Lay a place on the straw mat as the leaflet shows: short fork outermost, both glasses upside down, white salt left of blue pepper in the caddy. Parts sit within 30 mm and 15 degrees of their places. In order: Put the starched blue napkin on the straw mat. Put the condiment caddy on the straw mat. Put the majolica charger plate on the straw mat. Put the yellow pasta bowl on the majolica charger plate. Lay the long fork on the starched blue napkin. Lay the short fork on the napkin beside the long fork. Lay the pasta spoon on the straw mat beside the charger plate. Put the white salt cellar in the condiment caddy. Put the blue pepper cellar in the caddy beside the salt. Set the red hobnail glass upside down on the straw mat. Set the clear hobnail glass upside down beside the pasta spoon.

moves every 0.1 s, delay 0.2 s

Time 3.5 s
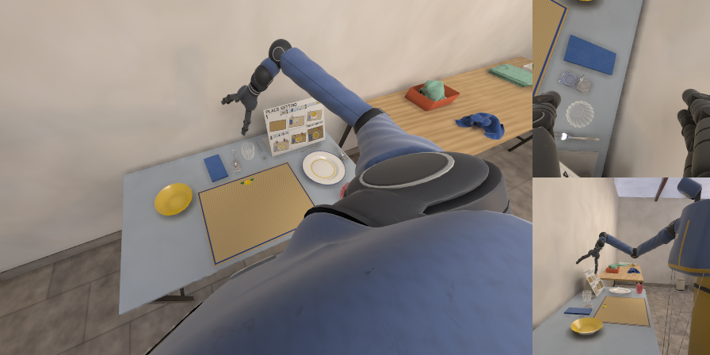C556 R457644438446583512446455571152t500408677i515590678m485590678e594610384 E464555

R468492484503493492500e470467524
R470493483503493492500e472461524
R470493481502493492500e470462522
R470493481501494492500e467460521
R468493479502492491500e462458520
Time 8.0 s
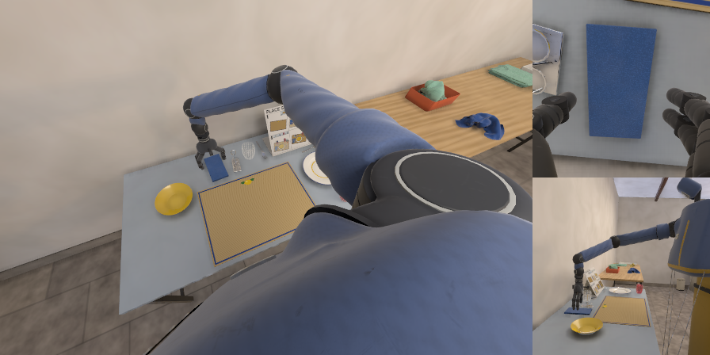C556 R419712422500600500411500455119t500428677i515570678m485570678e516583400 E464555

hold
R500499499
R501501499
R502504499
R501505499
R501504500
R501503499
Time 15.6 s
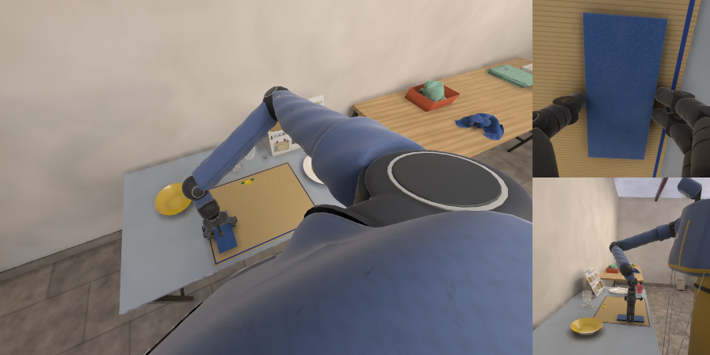C556 R445723320501600500408501461087t500443677i515553678m485553678e512598395 E464555

Rt500502500i500498500m500498500
Rt500501500i500499500m500499500
Rt500498500i500502500m500502500
Rt500497500i500503500m500503500
Rt500496500i500504500m500504500
Rt500493500i500509500m500509500
Rt500490500i500513500m500513500
Rt500493500i500510500
hold
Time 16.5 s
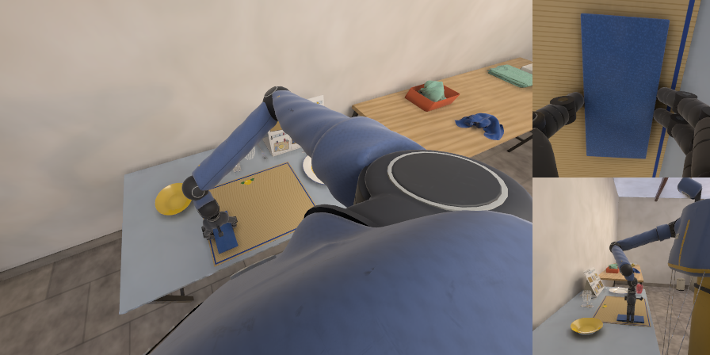C556 R445723320501600500408501461106t500434677i515563678m485563678e512598395 E464555

hold
hold
hold
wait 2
R500493499
R500487499500500501500
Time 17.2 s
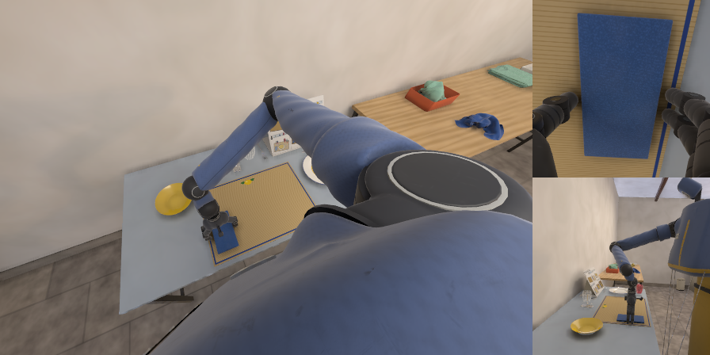C556 R445723321501600500408501461114t500431677i515567678m485568678e512598395 E464555

R500480502501499502500
R501478504502498503500t500505500i500496500m500497500e509484508
R502476507502496504500t500513500i500489500m500489500e514482509
R502477510503495506500i500489500m500489500e520483509
R503476516505494508500t500507499i500489500m500489500
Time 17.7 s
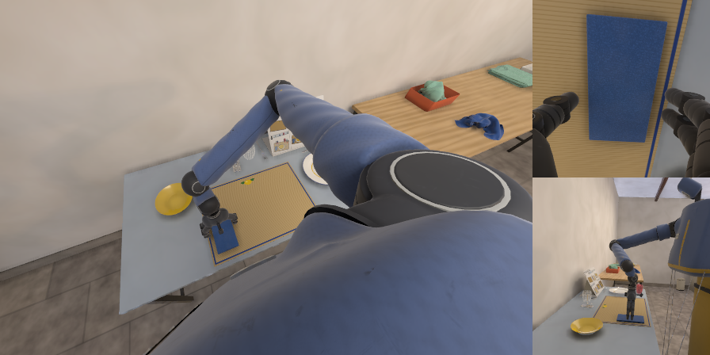C556 R446714323496600502409497458105t500436677i515563678m485564678e515591398 E464555

R505475520506492511500t500503499i500488500m500488500
R506473525507490514500t500503500i500488500m500488500
R507474529508489515500t500505500i500488500m500488500
R507476532508488515500t500508500i500488500m500488500e581485505
R507478534508488514500t500511500i500488500m500488500e584483501
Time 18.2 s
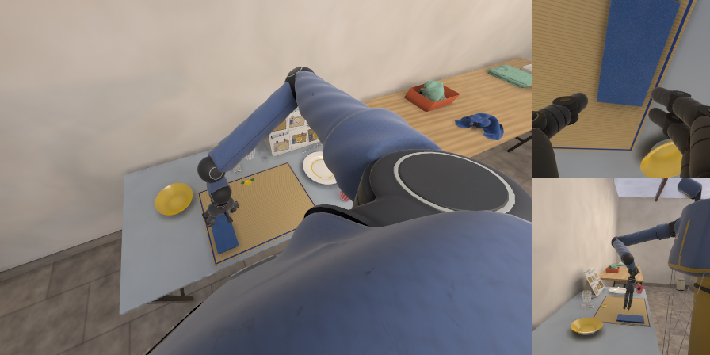C556 R448700336472595511421484442074t500447677i515543678m485544678e538584403 E464555

R506479536507488512500t500512500i500488500m500488500e585485496
R506481537506488510500t500512500i500487500m500487500
R506483539506488509500t500512500i500494500m500489500
R506485540505487508500t500512500i500494500m500494500
R506486541504487506500i500499500m500499500
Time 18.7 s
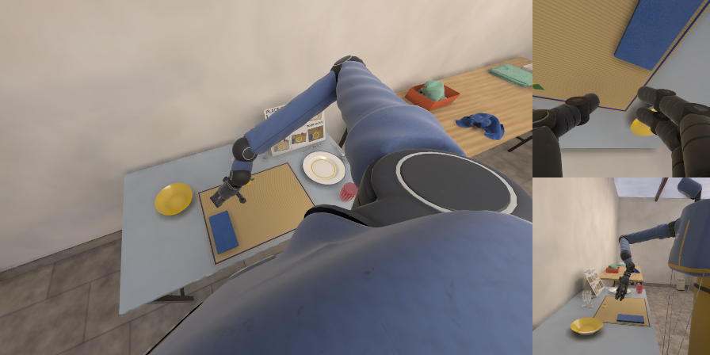C556 R450691354455588514437479425041t500463677i515527678m485527678e575576401 E464555

R506487541504488505500t500502499i500495499m500496499e546485487
R506488541504488504500t500503500i500498500m500498500
R506489540504488502500t500502500m500498500
R506489541504488501500t500505499i500498499m500498499
R506490542504488501500t500501500i500499500m500500499
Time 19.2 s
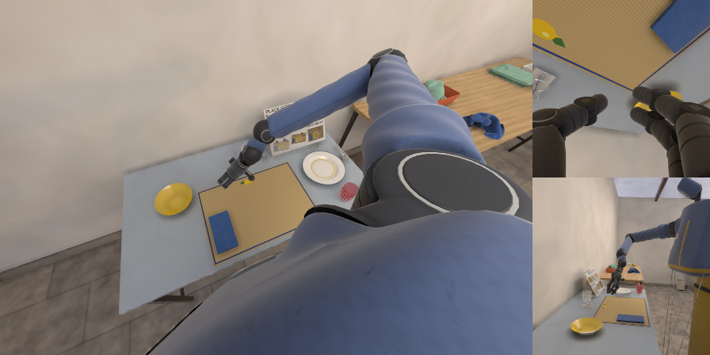C556 R453685375446584509456481412029t500472677i515524678m485523678e596569396 E464555

R505491542503488501500t500503499i500497499m500498499
R505491542503488501500t500501501i500501501m500501501e509487497
R505493541504488500500t500501500i500499500m500499500e506488499
R506493542505487500500i500501501m500502501
R506496541505486500500i500501500m500501500
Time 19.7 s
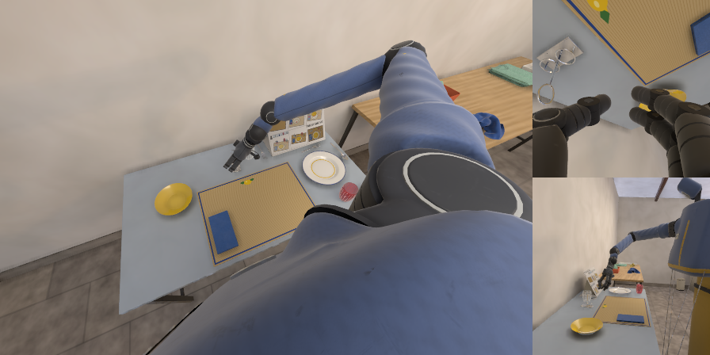C556 R455681398444583501477486404025t500475676i515523678m485522678e602563394 E464555

R506497542505486501500
R506501542505484501500
R505504541505483501500e487496506
R504507535505484501500
R503510526505485501500
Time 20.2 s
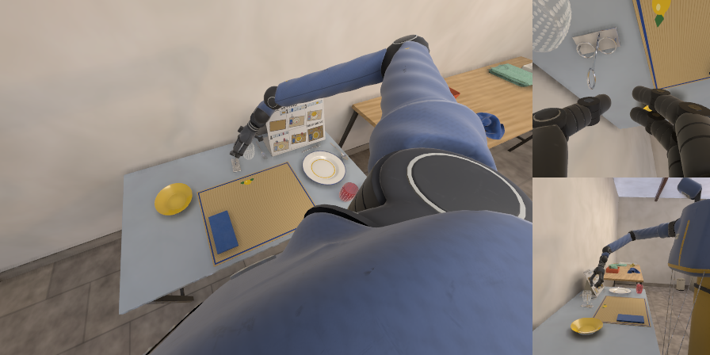C556 R459681420443582492505494400026t500475676i515524678m485523678e600560395 E464555

R503510518504488501500
R501507511503492501500
R501503504
R500500500501499500500
hold
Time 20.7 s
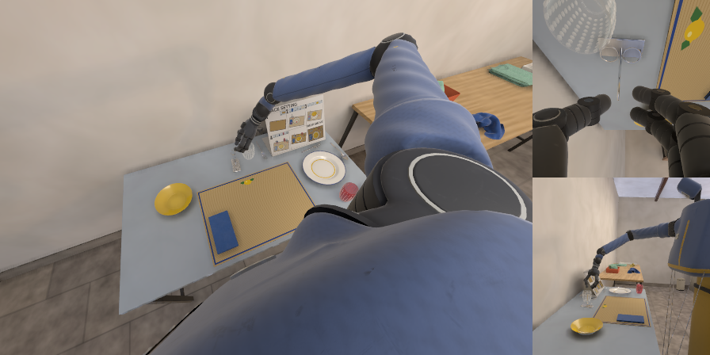C556 R460686429444581486524500403026t500475676i515524678m485523678e595561397 E464555

hold
R495506498
R490513497500499499500
R488517497
R488516497
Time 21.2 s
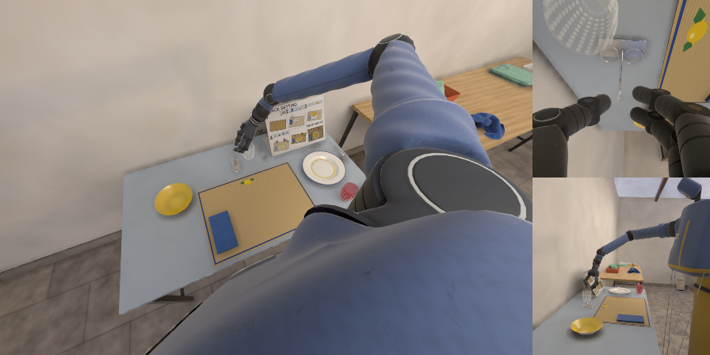C556 R458689429444582486525500403026t500475676i515524678m485523678e592562398 E464555

R491514496
R492510496501500500500t500503500i500496500m500496500
R493509497t500504500i500495500
R494508497i500495500m500496500
R496504498t500504500i500495500m500496500e491502503
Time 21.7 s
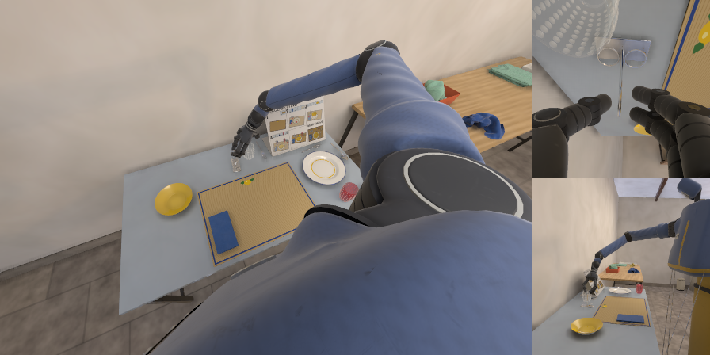C556 R453697428445582486525500403019t500478676i515520678m485520678e586567399 E464555

R498500498t500504500i500495500m500496500e494499502
Ri500495500m500496500e497500501
Rt500504500i500495500m500496500
Rt500504501i500495500m500496500
Rt500504501i500495500m500495500
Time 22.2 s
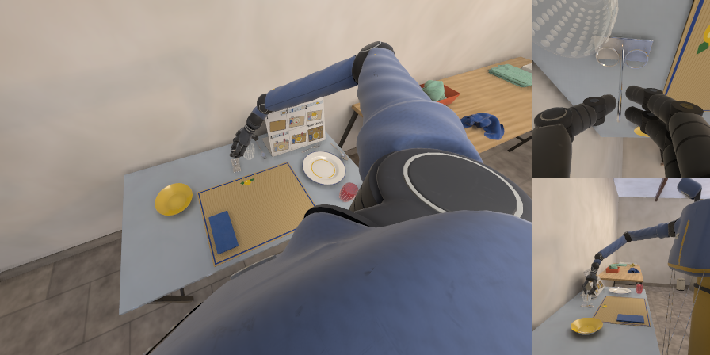C556 R452698427445582486525500403009t500483676i515514678m485515678e584567400 E464555

Rt500504500i500495500m500495500
Rt500506500i500496500m500495500
Rt500501500i500499500m500500499
Rt500502498i500497498m500499499
Rt500505497i500494497m500497498
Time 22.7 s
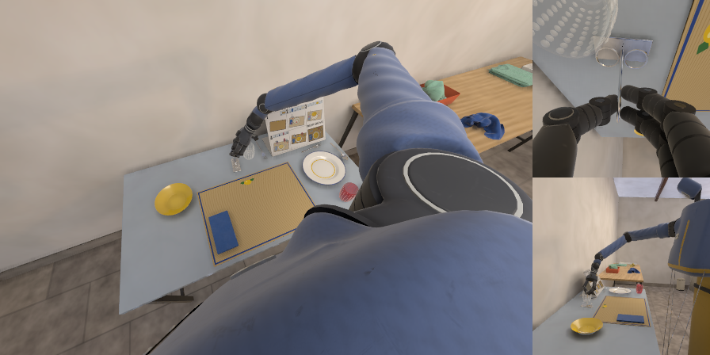C556 R452698427445582486525500403000t500489677i515509679m485509677e584567400 E464555

Rt500510495i500491496m500493497
hold
Ri500492497
hold
R500493499500499500500m500496499
R500488499
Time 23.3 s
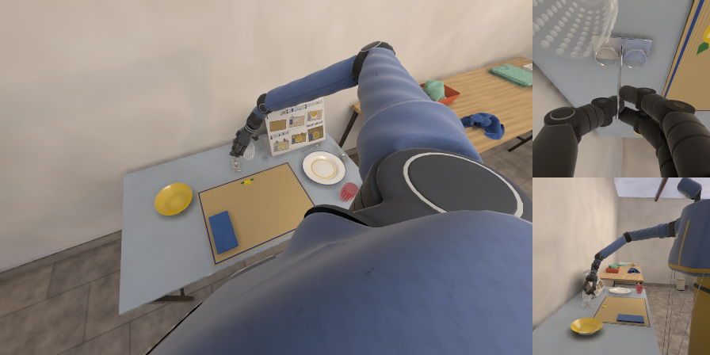C556 R452698427445582486525500403000t500493674i515506677m485506676e584567400 E464555

R499484499i500492496
R500481497
R498476493500503500500
R496473488500508500500
R493477474500516500500
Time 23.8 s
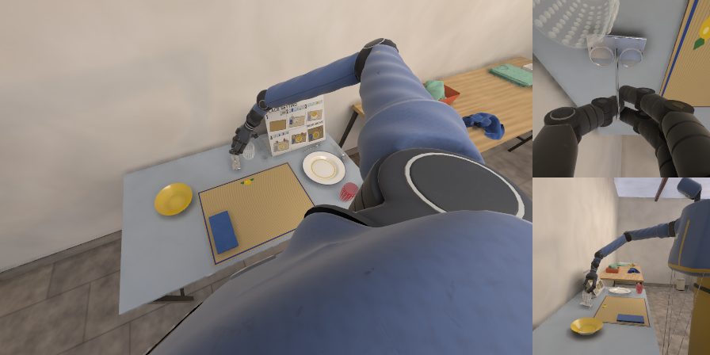C556 R452692427445582485526500403000t500493674i515506677m485506676e587563399 E464555

R489482461500523500500
R485487449500529500500e512507495
R482489442500532500500e498508500
R480492438500533501500i500493497m500495498e482510505
R480496438500533501500e466516509
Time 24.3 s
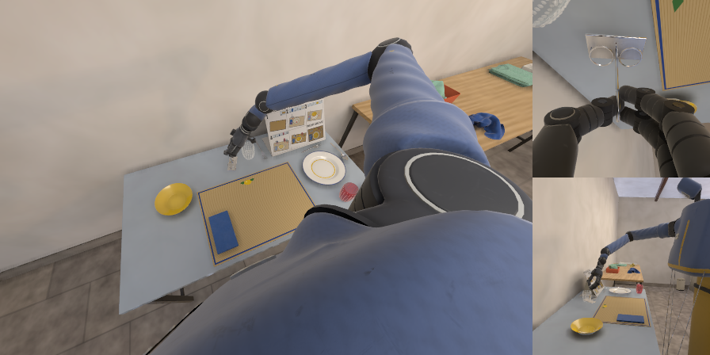C556 R447683410444582507488500401000t500493674i515505677m485506677e592565397 E464555

R483497447500529500500e460521510
R486499456500524499500
R488499463501521499500
R490500468501519499500
R491502474500517499500
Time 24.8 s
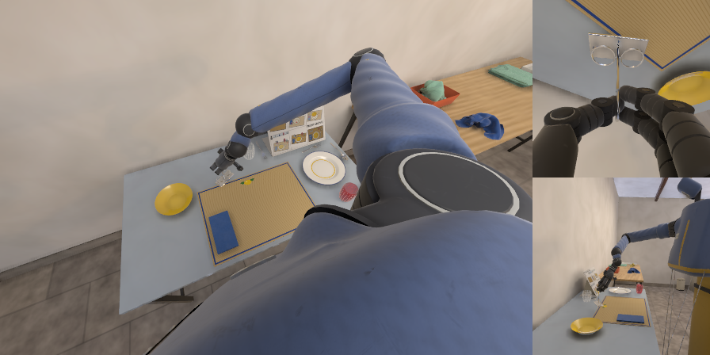C556 R439682385454582533441499419000t500493674i515505677m485506676e571573403 E464555

R492503479500516499500
R493503480500517499500e431505502
R493508481501517498500e421500501
R494517485501517498500e419496496
R496522490501514498500e432492494
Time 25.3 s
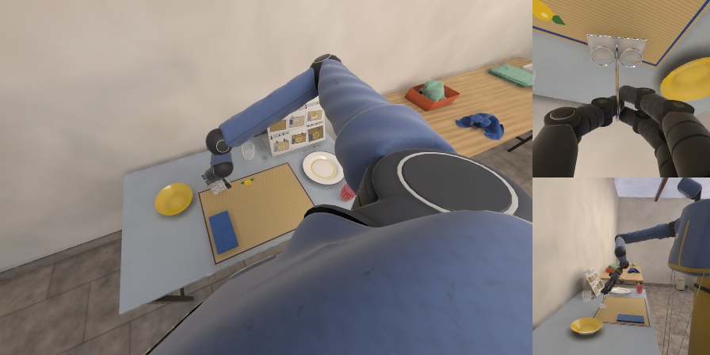C556 R435684372466582546418498443000t500493674i515505677m485506676e539577404 E464555

R499522495501508498500e456489496
R500515499e477490498
R501506499
hold
hold
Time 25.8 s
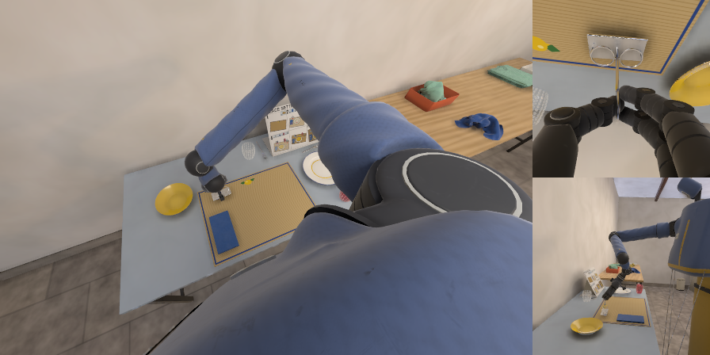C556 R435693370473582551411500454000t500493674i515505677m485506676e518573403 E464555

R500499499
R501503500498502502500
R503506502497503504500
R503507502497502503500
R501506500
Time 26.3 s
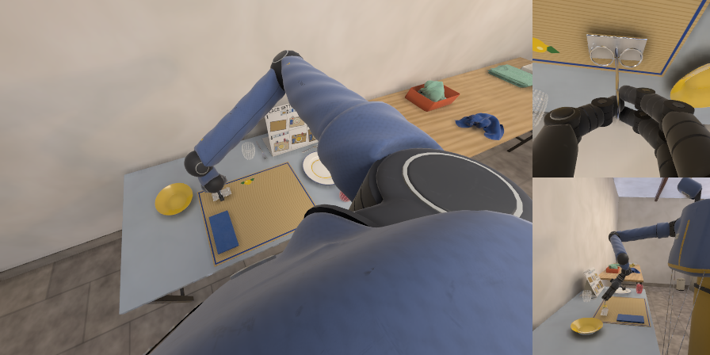C556 R435694371473582550410498456000t500493674i515505677m485506676e522575403 E464555

R500503498
hold
hold
hold
R500498499
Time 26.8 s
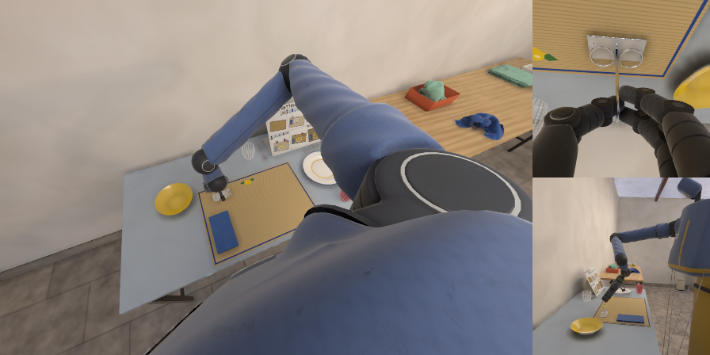C556 R435697371472583549410495456000t500493674i515505677m485505676e525576403 E464555

hold
hold
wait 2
R500498498
hold
hold
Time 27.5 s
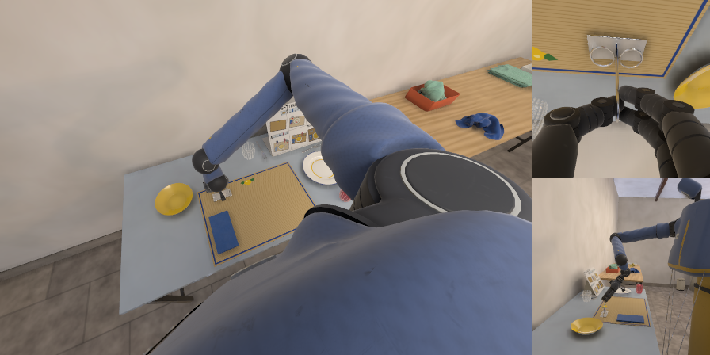C556 R436697371472583549410495456000t500493674i515505677m485505676e526576403 E464555

hold
Rt500503499i500497499m500497499
Rt500499500i500499500m500499500
Rt500498500i500501500m500502500
Rt500497500i500503500m500503500
Rt500497500i500504500m500505500
Rt500491501i500510500m500509501
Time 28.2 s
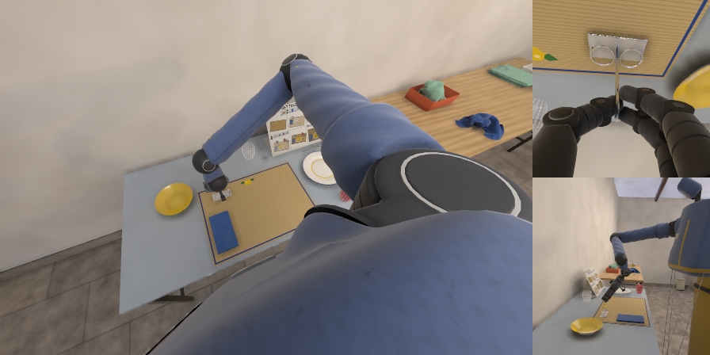C556 R436697371472583549410495456000t500490675i515507677m485507676e526576403 E464555

Rt500484501i500513500m500513501
Rt500483501i500511500m500511501
Rt500492501i500507501m500507501
Rt500500501
Rt500503500m500502500
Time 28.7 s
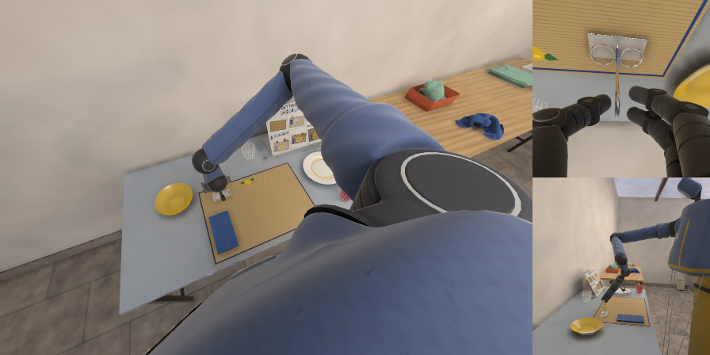C556 R436697371472583549410495456026t500473676i515521678m485521678e526576403 E464555

Rt500503500m500501500
hold
hold
R501495496
R502491493500501501500
R503488491
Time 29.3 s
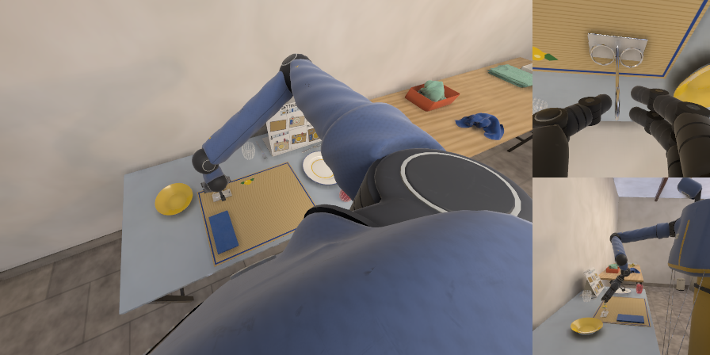C556 R436696371472583549410495456023t500476676i515522678m485522678e525576403 E464555

R504486490501500501500
R505481488e487479501
R506476486e477465501
R504469488e470449501
R503468492e476449500
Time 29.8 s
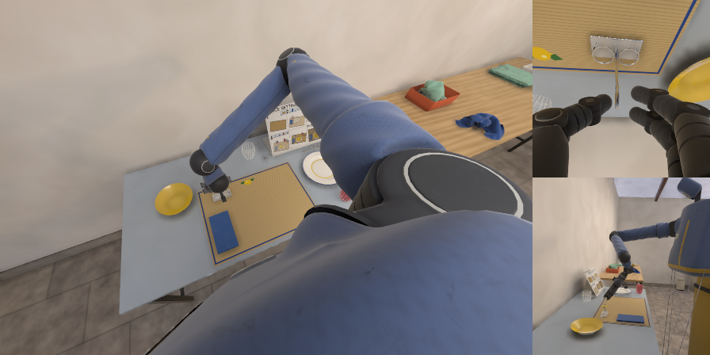C556 R438688366470582549410493456023t500476676i515522678m485522678e519567404 E464555

R502471496e482453497
R502478498e487461497
R501487499e494476498
R500494498e499491500
Re503500501
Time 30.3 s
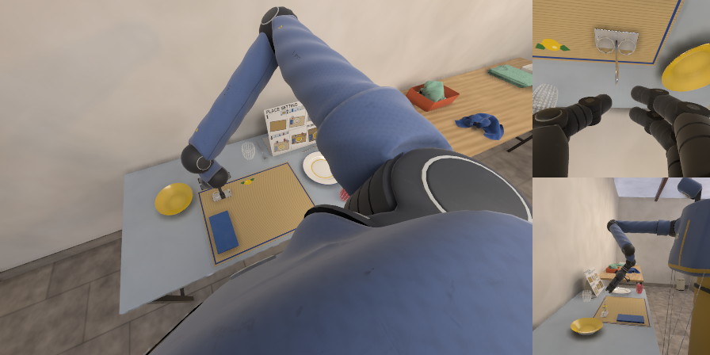C556 R440676365470582549410494456023t500476676i515522678m485522678e509546402 E464555

hold
hold
hold
hold
R499499497
hold
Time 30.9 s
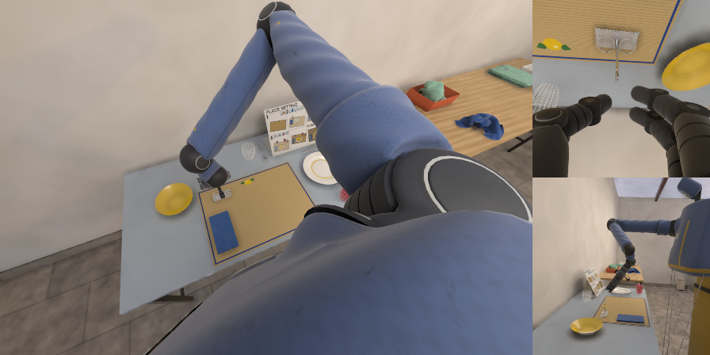C556 R439676364471582549410494457023t500476676i515522678m485522678e508546402 E464555

hold
hold
B500499500
B499494500
B497488500
B495481500
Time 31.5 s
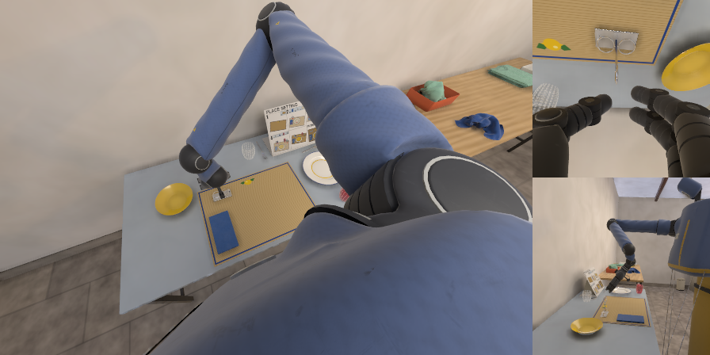C556 R439676364471582549410494457023t500476676i515522678m485522678e509546402 E464555

R502498499 B494475500
B493469500
B491464500
B490459500
B489455500
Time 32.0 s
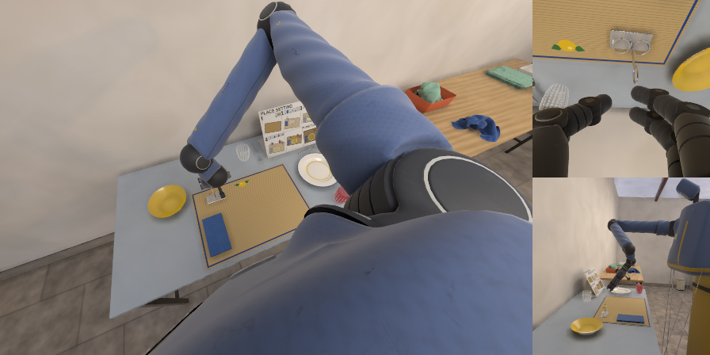C556 R440676365471582549410494457023t500476676i515522678m485522678e511546403 E464555

B488451499
B487447499
B487445500
B487444500
B487443500
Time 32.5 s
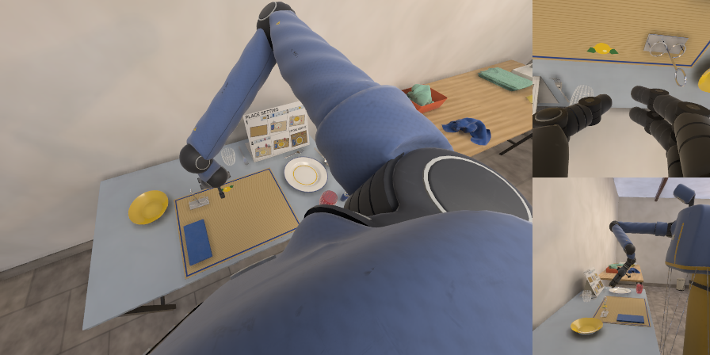C556 R440676364471582549410494457023t500476676i515522678m485522678e511546403 E464555

B487444500
B487446500
B487447499
B487449499
B489453500
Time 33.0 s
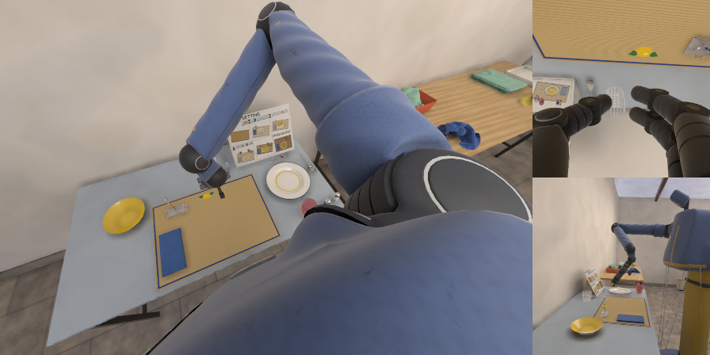C556 R439676364471582549410494457023t500476676i515522678m485522678e508546402 E464555

B490457500
B491461500
B492467500
B493473500
B495479500
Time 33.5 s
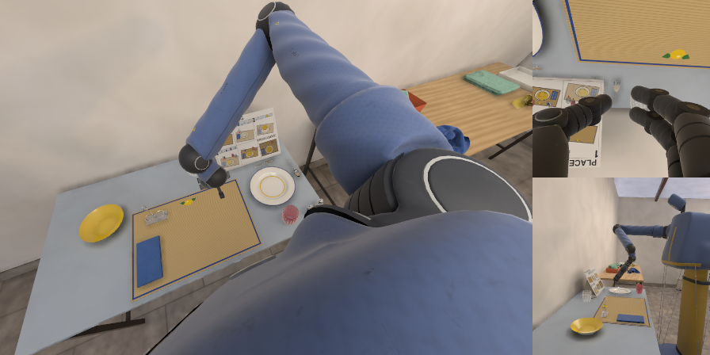C556 R439676364471582549410494457023t500476676i515522678m485522678e507546402 E464555

B497485500
B498492500
hold
hold
hold
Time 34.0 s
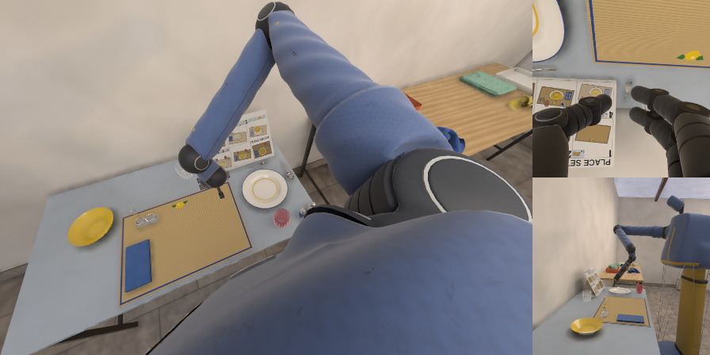C556 R438676364471582549410494457023t500476676i515522678m485522678e507546401 E464555

hold
hold
E508500
E531500
E565500
